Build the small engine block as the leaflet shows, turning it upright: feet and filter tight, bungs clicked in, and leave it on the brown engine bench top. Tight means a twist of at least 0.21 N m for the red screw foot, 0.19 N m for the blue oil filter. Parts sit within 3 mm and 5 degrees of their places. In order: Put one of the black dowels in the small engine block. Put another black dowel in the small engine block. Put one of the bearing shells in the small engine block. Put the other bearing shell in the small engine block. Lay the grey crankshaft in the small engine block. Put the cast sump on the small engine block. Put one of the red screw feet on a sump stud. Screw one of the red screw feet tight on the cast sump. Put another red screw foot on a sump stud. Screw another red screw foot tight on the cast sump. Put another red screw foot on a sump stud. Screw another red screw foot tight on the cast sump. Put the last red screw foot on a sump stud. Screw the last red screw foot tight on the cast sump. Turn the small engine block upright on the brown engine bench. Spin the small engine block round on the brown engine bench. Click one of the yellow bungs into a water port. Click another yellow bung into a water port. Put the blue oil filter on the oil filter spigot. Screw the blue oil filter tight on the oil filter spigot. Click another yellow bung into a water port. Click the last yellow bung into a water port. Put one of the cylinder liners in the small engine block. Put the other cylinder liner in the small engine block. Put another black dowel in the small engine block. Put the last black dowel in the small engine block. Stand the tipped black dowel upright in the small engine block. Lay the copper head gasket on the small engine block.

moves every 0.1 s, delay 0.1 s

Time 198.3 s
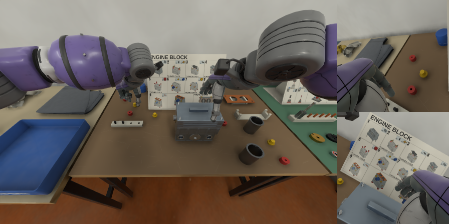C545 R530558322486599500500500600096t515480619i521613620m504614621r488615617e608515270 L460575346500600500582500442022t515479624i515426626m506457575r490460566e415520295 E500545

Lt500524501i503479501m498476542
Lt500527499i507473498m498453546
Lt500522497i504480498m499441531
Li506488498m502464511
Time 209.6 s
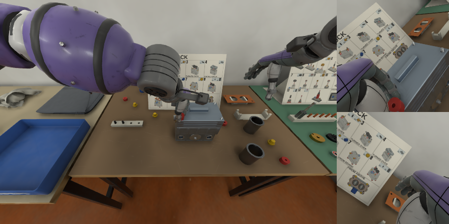C545 R578552340500600500500500600096t515480619i521613620m504614621r488615617e618518253 L509569320502600498452499412020t515474625i523439626m506438625r490457556e422505295 E500545

L501503500500544499500m500501500
L501503500500541499500t502491498i499506498
Re500500500 L501503500500540499500t501491498r500500501e498537507
L501503500500540500500e504547510
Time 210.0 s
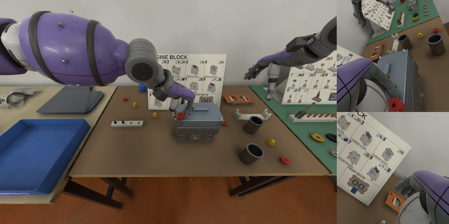C545 R578553340500600500500500600096t515480619i521613620m504614621r488615617e618518253 L509569320501600497409499459020t516474625i524439626m506439625r490457556e415510293 E500545

L500503500499545500500t500490498
L500503499499549500500t499489498i499507498
L500503499500551499500t499488497
L500503499500553499500r500500499
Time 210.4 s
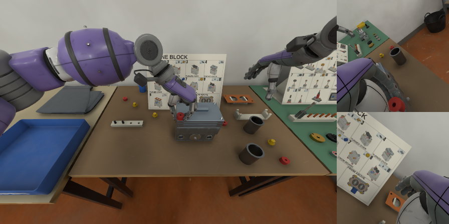C545 R578552340500600500500500600096t515480619i521613620m504614621r488615617e618518253 L509569320498600497405499531020t516474625i524438626m506438625r490457556e425527299 E500545

L500503500500554500500t499489498e551504513
L500503500500552501500m500502499e551495509
L500503499500553501500t499490498
L500503499500554501500t499491498e552489502
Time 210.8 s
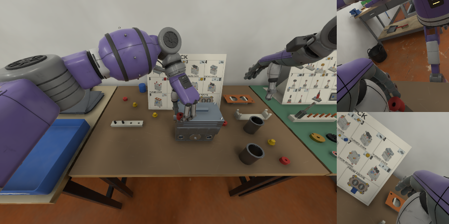C545 R578552340500600500500500600096t515480619i521613620m504614621r488615617e618518253 L509569319497600499453499589020t516473625i524438626m506438625r490457556e446527303 E500545

L500503500500552501500m500501500e547479498
L500502500500551500500t499491498e541479496
L500502500500537500500r500500501
L500502500500518501500
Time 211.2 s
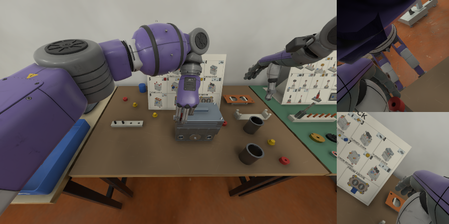C545 R578553340500600500500500600096t515480619i521613620m504614621r488615617e618518253 L509569319497600501517499598020t516473625i524438626m506438625r490457556e459521302 E500545

Lt499492498i499507498
hold
hold
L500502501500498500500t499493498
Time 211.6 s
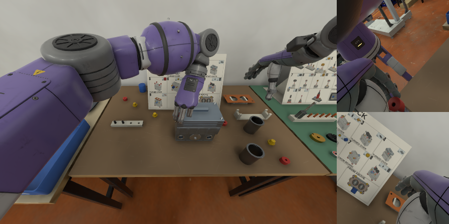C545 R578552340500600500500500600096t515480619i521613620m504614621r488615617e618518253 L509569319496600502532499595020t516473625i524438626m506438626r490457556e462520302 E500545

L501502501500493500500t500497500i499503500m500501500e497500500
L501503500500483500500t500501500i500499500m500499500
L501502500500473500500e482500502
L501502501500460500500t501502500i500498500m500498500
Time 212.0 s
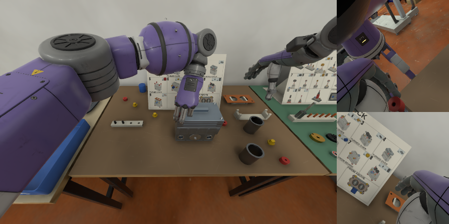C545 R578552340500600500500500600096t515480619i521613620m504614621r488615617e618518253 L509569319496600502521499598021t515474625i525437626m506437626r490457556e461520302 E500545

L500500501500450500500t501502500i500498500m500497500e457501502
L500500500499445499500t501504500i500496500m500496500e446499498
L500499501500444499500t500503500
L500499501500443499500t499500500i500495500m500496500r500501503e445492491
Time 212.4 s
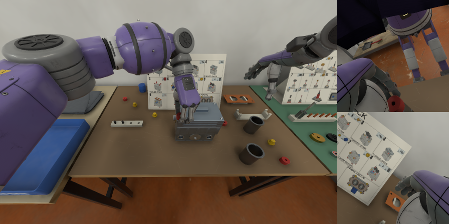C545 R578553340500600500500500600096t515480619i521613620m504614621r488615617e618518253 L509570319496600499448499585029t516477625i525434626m506433626r490457556e439519302 E500545

L500500502500443499500t500498500
L500499503500445499500t500498500r500501503e457478483
L501499506501445499500m498506498
L501499508502449498500m497508498e479459481
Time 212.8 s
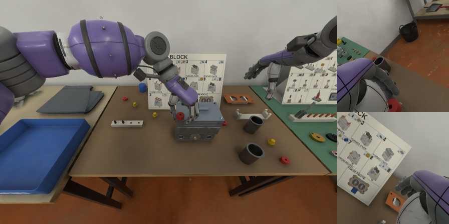C545 R578552340500600500500500600096t515480619i521613620m504614621r488615617e618518254 L509570318497600496405498531035t515477625i525430626m510424627r490458559e424514298 E500545

L500501508502455498500m496508498e495451481
L498502507501459500500m496507499e514441480
L497503507500467500500m495505499e527442480
L496503507500473500500e536447479
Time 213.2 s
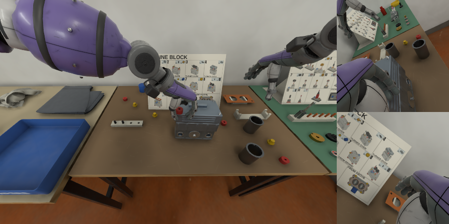C545 R578552340500600500500500600096t515480619i521613620m504614621r488615617e618518254 L510569319501600496408500460028t515476625i525430626m507436623r490458560e425488288 E500545

L498501503500475501500i499500500m499498501r500501502e536457481
L499499500500476501500m501497501e524476488
L500501499500470501500t498498499m501496501e504501502
L500501500500461500500e494521515
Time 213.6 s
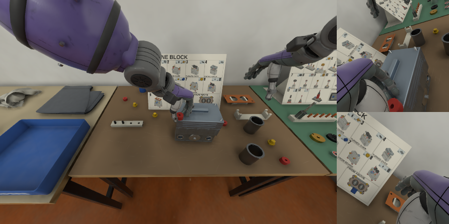C545 R578552340500600500500500600096t515480619i521613620m504614621r488615617e618518253 L509570320502600497425499434031t516477625i524430626m505433625r490459561e434477283 E500545

L499500502501452500500r500500501e499529522
L499499502501447500500e513531524
L500500500501446500500r500500501e525532524
L500500499500444500500r500500501e535532522
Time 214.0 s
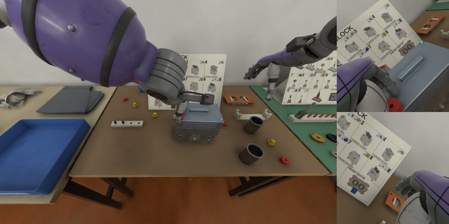C545 R578553340500600500500500600096t515480619i521613620m504614621r488615617e618518253 L509570321504600499480500402031t514477624i524430626m506430625r490459562e435487290 E500545

L499500499499444501500
L499501498499444501500r500500502
L500501497499445501500i500501499r500501502
L500500497499445501500e535522506
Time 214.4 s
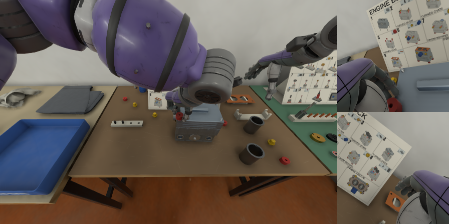C545 R578552340500600500500500600096t515480619i521613620m504614621r488615617e618518253 L509570321504600502558499418031t515476624i524430626m506430625r490459564e451496297 E500545

L499500498499448501500r500500501e526534509
L499501498499459501500r500500501
L499502498499467501500e516512501
L501501497499472501500e525477488
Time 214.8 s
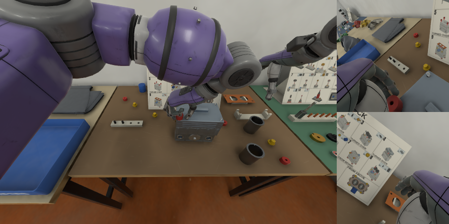C545 R578552340500600500500500600096t515480619i521613620m504614621r488615617e618518253 L508569320501600504597499477030t515476624i524431625m506430625r490460565e462507299 E500545

L501500499500478500500e525464482
L500498501
L499499501500497500500
hold
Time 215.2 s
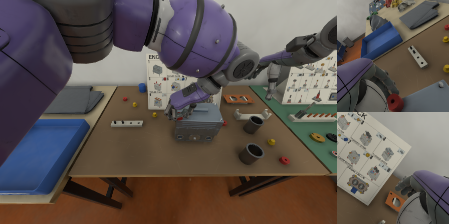C545 R578552340500600500500500600096t515480619i521613620m504614621r488615617e618518253 L508570320500600504600500508030t515476624i524431625m506430625r490460566e470498295 E500545

hold
L499498499500503500500m501501500
L497497499500508500500t500496500i500503500m501504500
L497497500500517500500e485505506
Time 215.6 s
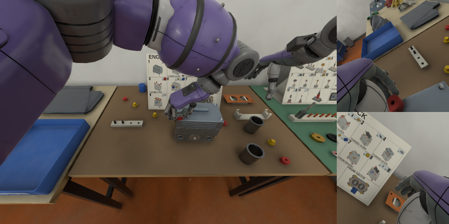C545 R578552340500600500500500600096t515480619i521613620m504614621r488615617e618518253 L508569320500600504600500506030t515476624i524431625m506431625r490460566e469497294 E500545

L499499501499527500500i500503500m500505500e478515511
L499501501499539500500t500502500i500503500m500504500e471518512
L499501501500550499500i500503500
L500500501501553499500t501493499i500502500m500502499
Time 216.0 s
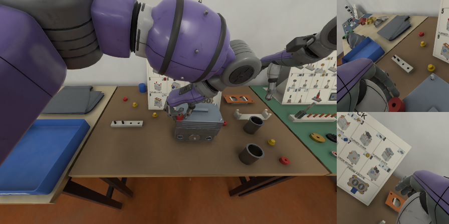C545 R578553340500600500500500600096t515480619i521613620m504614621r488615617e618518253 L508569320501600503595500468024t515474624i524435625m507436625r490460566e461502298 E500545

L501499501501555500500t502477494i499507498m499508496r500500497
L501500501500555500500t504464487i498514495m499514493
L500500501499554500500t503465486i498514495m499515493r500500497
L500500501500555499500t502468487i498514495m499516493r500500497e448504493
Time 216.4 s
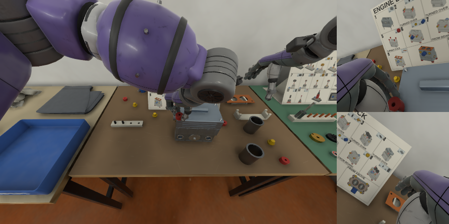C545 R578553340500600500500500600096t515480619i521613620m504614621r488615617e618518253 L508569320503600501544500410019t516472624i524438625m506437624r490460564e445501298 E500545

L500500501500555499500t501471489i498513496m499515494
L500500501499555499500t501474491i498511497m500513495r500500497e451509488
L501500501499553500500t500477492i498509497m500511496r500499497
L501500501500549499500t500481494i499507498m500509497
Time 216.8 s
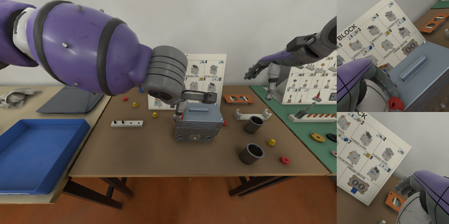C545 R578552340500600500500500600096t515480619i521613620m504614621r488615617e618518253 L508569320502600498455499410018t516471624i524438625m506437625r490460560e420504294 E500545

L501500501500543499500t499484495i499505498m500507497r500499497
L501500501499541499500t499487497i499504499m500506498
L501500501499540499500t499488497r500499498
L501500500499541499500e500535507
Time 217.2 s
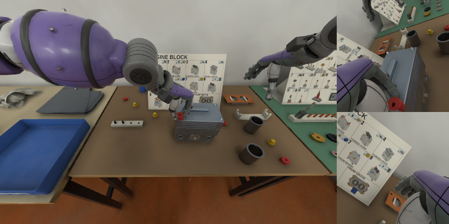C545 R578552340500600500500500600096t515480619i521613620m504614621r488615617e618518253 L508569320501600497414499448019t516472624i523438625m506437625r490459557e415509292 E500545

L501501500499544500500r500498499e510545512
L501501500499550500500
L501501500499554500500
L501501499499556500500i500504499
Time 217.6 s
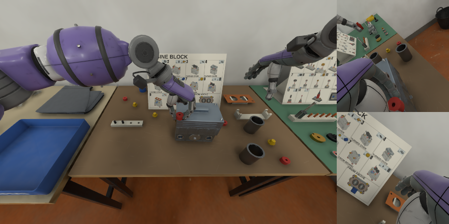C545 R578552340500600500500500600096t515480619i521613620m504614621r488615617e618518253 L508568320499600497401499511020t516472624i523438625m506437625r490457556e418523296 E500545

L501501499499555500500e551506515
L501501499499556500500t498488497e555496512
L501501498499556501500
L501501498499555501500e554491503
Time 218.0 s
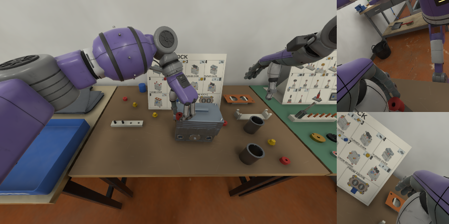C545 R578552340500600500500500600096t515480619i521613620m504614621r488615617e618518253 L508569320498600499448500586020t516472624i524438625m506437625r490457556e443527303 E500545

L501501498500555501500e551480500
L500500498500555501500e545474496
L500500498500541502500
L501500499500519502500
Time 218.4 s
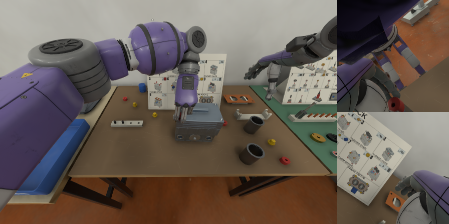C545 R578552340500600500500500600096t515480619i521613620m504614621r488615617e618518253 L508569320498600501525499597020t515473625i524438625m506438625r490457556e460519302 E500545

hold
hold
Li499502499m500505498
hold
L501500498499498500500t499494499i500501500m500502499
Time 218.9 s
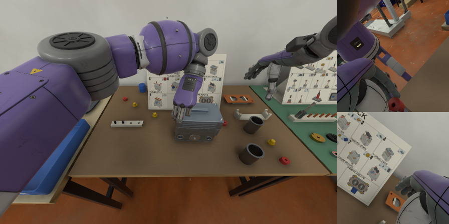C545 R578552340500600500500500600096t515480619i521613620m504614621r488615617e618518253 L508569320497600502533499594020t515473625i524438625m506438625r490457556e461519302 E500545

L501500498499495500500t500501500i501500500m499500500
L501500499500487500500t500501500i500499500m500499500e494497501
L501500499500477501500t500501500i500498500m500498500
L500500499500465501500t500502500i500497500m500497500
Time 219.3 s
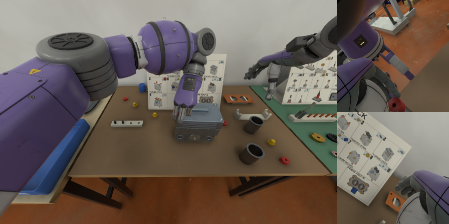C545 R578552340500600500500500600096t515480619i521613620m504614621r488615617e618518253 L508569319497600501520499598023t515475625i524437625m506437625r490457556e458519302 E500545

L500501500500454500500t500503500i500497500m500496500e461503502
L500500501500448499500t500503500i500497500
L500499501499446500500t500501500i500497500m500497500r500501502e449497496
L500500500499445500500t500499499r500501505e448491492
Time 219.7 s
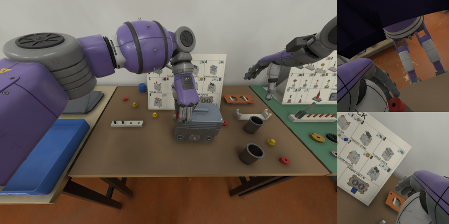C545 R578553340500600500500500600096t515480619i521613620m504614621r488615617e618518253 L508569319496600500464499593029t515478625i524434625m506433625r490457556e446520303 E500545

L500500500500445499500i500498500r500501505
L500499501500445499500t500498499r500501505e454483484
L500499501500445499500t500499500r500501505
L500499501500448499500r500501504e474464481
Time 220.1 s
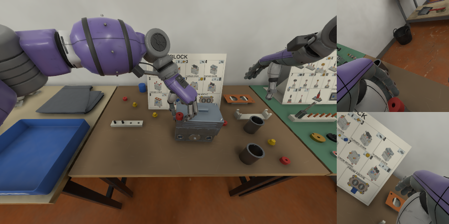C545 R578552340500600500500500600096t515480619i521613620m504614621r488615617e618518253 L509569320497600497408498539030t515477624i524431625m506431625r490458561e425514298 E500545

L500499500500454499500r500501503
L500499500500459499500r500501502
L500500500501466499500e517448482
L500499501501470500500
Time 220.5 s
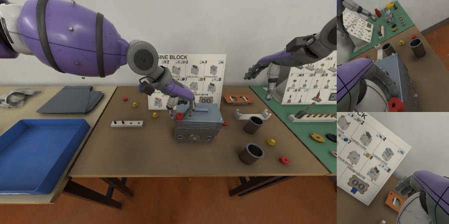C545 R578553340500600500500500600096t515480619i521613620m504614621r488615617e618518253 L509569320500600496404499471030t515476624i524431625m506431625r490459565e419498291 E500545

L499499500500473500500t500499500e532454481
L499500499499474500500e522474488
L499501499499470500500e507497500
L500500501500462500500e498515511
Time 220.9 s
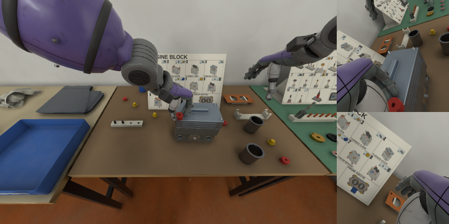C545 R578552340500600500500500600096t515480619i521613620m504614621r488615617e618518253 L508569320502600496427499432029t515475624i524431625m506431625r490460566e430480284 E500545

L500499503501457500500e500524518
L500499502501452500500e513526521
L500500501500447500500e529519519
L500500500500446501500e536523520
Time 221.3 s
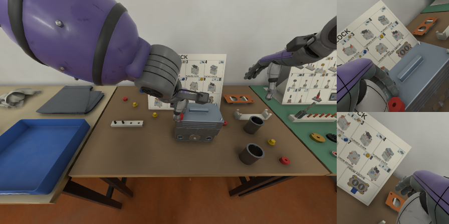C545 R578552340500600500500500600096t515480619i521613620m504614621r488615617e618518253 L508569320504600499483500401029t515475624i524431625m506431625r490460566e435489292 E500545

L499500499500445501500
L499501499500446501500
L499501499500445501500
L500501498499444501500
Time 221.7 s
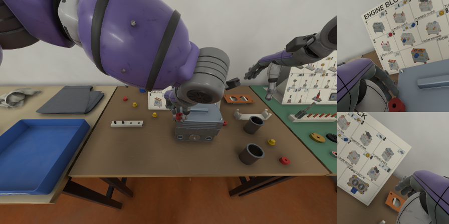C545 R578552340500600500500500600096t515480619i521613620m504614621r488615617e618518253 L508569321504600503559500419030t515476624i524431625m506431625r490460566e452496296 E500545

L500501498499445501500e533520505
L500500498499447501500
L500501498499453501500e524507498
L500501499500469500500e517496495
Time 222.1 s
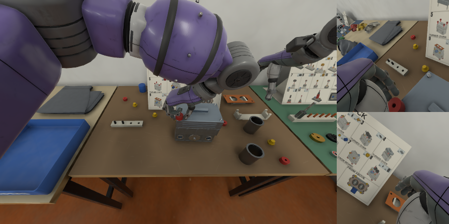C545 R578553340500600500500500600096t515480619i521613620m504614621r488615617e618518253 L507569320501600504597500475030t515476624i524431625m506431625r490460566e462502298 E500545

L501500500500488500500
L500499500500498500500
hold
L500500500
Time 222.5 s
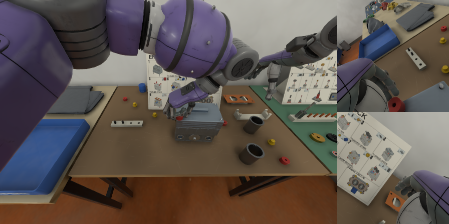C545 R578552340500600500500500600096t515480619i521613620m504614621r488615617e618518253 L508569320500600504600500503029t515476624i524431625m506431625r490460566e467501297 E500545

hold
hold
hold
hold
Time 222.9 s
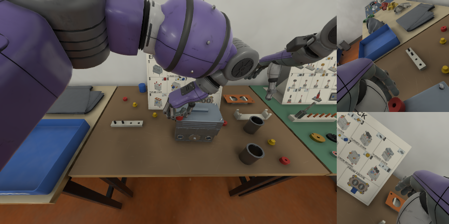C545 R578552340500600500500500600096t515480619i521613620m504614621r488615617e618518253 L508569320500600504600500503029t515476624i524431625m506431625r490460566e467501296 E500545

L500500500500503500500t500496500i500503500m500504500
L500500500500507500500t500495500i500504500m500505500e494503502
L500500500500517500500e488510506
L500500500500527500500t500501500i500504500m501503500e482514508
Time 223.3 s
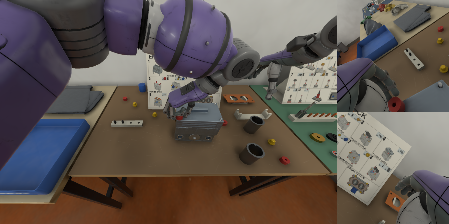C545 R578552340500600500500500600096t515480619i521613620m504614621r488615617e618518253 L508569320500600504600500498025t515474625i524433625m506434625r490460566e466501297 E500545

L499500501500539500500t500493499i499501500m500502499e478499503
L499500501500549500500t501481494i499506498m500507497r500500497e474482497
L500500500500553500500t502470489i498511496m499511494
L499500500500554500500m500511495r500500497
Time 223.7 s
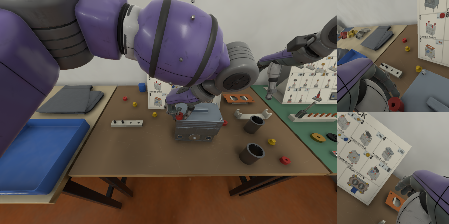C545 R578552340500600500500500600096t515480619i521613620m504614621r488615617e618518253 L508569320502600503579500438020t517472624i523437625m506437625r490460565e454499298 E500545

L499499501500554500500t500474491m500512495r500500497
L499499501500555500500t500475491
L500499501500554499500t500476492r500500497
L500500501499555499500t499477492i499509497m499511496r500499497e448510491
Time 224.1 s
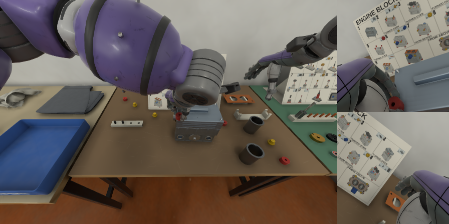C545 R578552340500600500500500600096t515480619i521613620m504614621r488615617e618518253 L508569320503600501521500402019t517471624i523437624m507437625r490460561e439499297 E500545

L500500501500555499500t499479493i499508498m499510496
L501499501500554499500t499480494i499507498m499509497r500499497e461512489
L501499501500549499500t499481494
L501500501500544499500t500482494r500499498
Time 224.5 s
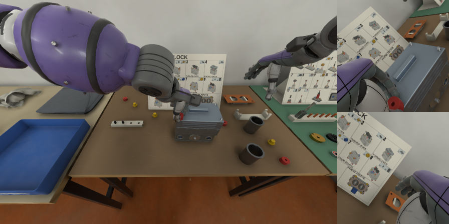C545 R578552340500600500500500600096t515480619i521613620m504614621r488615617e618518253 L508569320502600498445499416019t516471624i523437625m506437625r490459558e420504293 E500545

L501500501500540499500t500483495i499506498m500508497
L501499501499540499500r500499499
Re500500501 L502499501499540499500i500505499r500499499e500540509
L502500501499544499500
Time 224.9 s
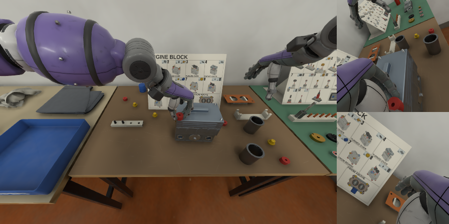C545 R578552340500600500500500600096t515480619i521613620m504614621r488615617e618518253 L508569320500600497407499464019t516471624i523437624m505437625r490458556e415510293 E500545

L501500500499548499500m500507498
L502500499499552500500
L502500499499554500500t499484495m500506497
L502500499499555500500t499485496i499504499
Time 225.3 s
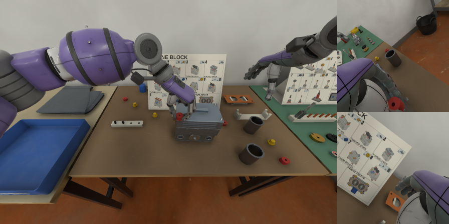C545 R578553340500600500500500600096t515480619i521613620m504614621r488615617e618518253 L508569320498600497408499540019t516472625i524438625m506437625r490457555e427527300 E500545

L502500498499555500500t499486496i499503499m500505498e554499512
L502500498499554500500
L501500498500556500500e555491505
L501500498500556500500e551481500
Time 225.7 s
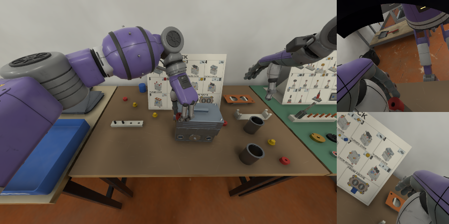C545 R578552340500600500501500600096t515480619i521613620m504614621r488615617e618518253 L508569320497600499465500594020t516472625i523438625m506437625r490457555e448526303 E500545

L501500498500555501500t499484495i499504499m500506498e546475496
L501499498500543501500
L501499498499522501500
hold
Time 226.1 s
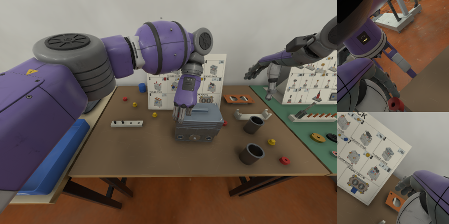C545 R578553340500600500500500600096t515480619i521613620m504614621r488615617e618518253 L508569320497600502527499596020t517472624i523438625m506437625r490457555e460519302 E500545

hold
hold
hold
L501500498500497501500t499490498i500502499m500503499
L501500497500492501500t500498500i500501500m500501500e497496500
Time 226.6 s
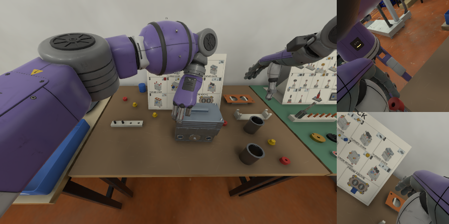C545 R578552340500600500500500600096t515480619i521613620m504614621r488615617e618518253 L508569320497600501533500594019t517472624i523438625m506437625r490457555e461519302 E500545

L501500498500483500500t500501500i500499500m500499500
L501500498500473500500t500501500i500498500m500498500
L501500499500460500500t500501499i500497500m500497500
L501500500500451500500t501501499i500497500m500497500e458501501
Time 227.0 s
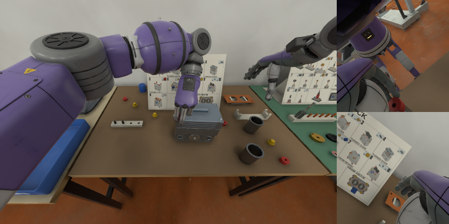C545 R578553340500600500500500600096t515480619i521613620m504614621r488615617e618518253 L508569319496600501503499600024t516476625i523436625m506436625r490457555e453520303 E500545

L500500501499447500500t501501499i500497500m500497500
L500499501499446499500t501501500e447494494
L500499500500446499500
L500499501500446499500t500499500i500499500m500498500r500501503e451486487
